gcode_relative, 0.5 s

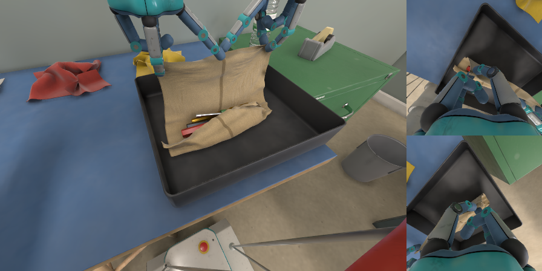R 387 -286 130, 9 -3 -100, -100 -4 -9, 0, tips 0 -3 121, -17 0 79, 0 10 124, -98 0 107. L 389 -74 129, 10 3 -99, 96 -25 9, 0, tips 0 6 122, -17 0 79, 0 -8 122, -98 0 106. Base. Head -26 52. Camera 144 -33 253, 56 -27 -78, -44 -90 0

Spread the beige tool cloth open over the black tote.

T1 G91 G1 X11.7 Y1.3 Z-6.4 A-3.7 B-7.3 C13.6 S0.0
T2 G91 G1 X11.1 Y-2.2 Z-6.6 A3.2 B-7.3 C-11.7 S0.0
